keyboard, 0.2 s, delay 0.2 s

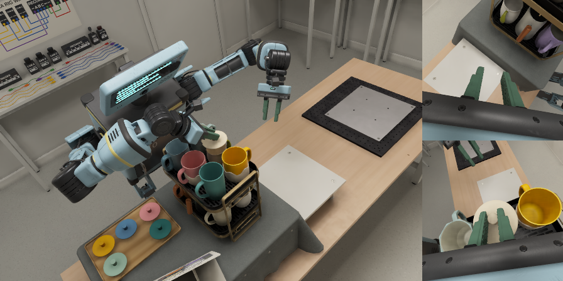R -106 679 723, 59 72 36, 52 1 -86, 17. L 94 784 888, -23 82 -53, -92 0 40, 31. Base. Camera 1237, -11 69 71, 99 16 0

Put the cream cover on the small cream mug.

R> a1 f12 s1 x17
